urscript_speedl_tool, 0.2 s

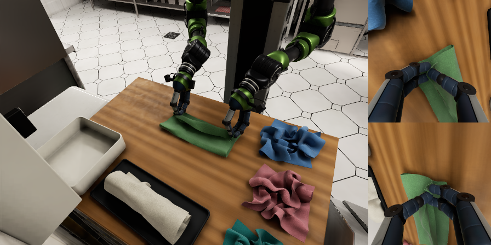R -67 572 600, -24 87 -44, 46 50 74, 0, tips 0 -3 141, 12 7 144, -12 2 143. L 122 572 486, -25 86 -44, -80 -44 -40, 0, tips 0 5 142, 12 -6 144, -12 -7 144. Base. Camera 600, -5 72 69, 100 7 0

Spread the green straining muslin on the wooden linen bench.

speedl(in_tool([-0.001, -0.044, -0.005, -0.08, 0.01, -0.01]), a=5) # right
rq_move(255) # right
set_thumb([0.000, 0.000, 0.000]) # right
set_index([0.000, 0.000, 0.000]) # right
set_middle([0.000, 0.000, 0.000]) # right
speedl(in_tool([0.021, 0.036, -0.007, 0.07, -0.05, -0.01]), a=5) # left
rq_move(255) # left
set_thumb([0.000, 0.000, 0.000]) # left
set_index([0.000, 0.000, 0.000]) # left
set_middle([0.000, 0.000, 0.000]) # left
set_base([0.000, 0.000, 0.00])
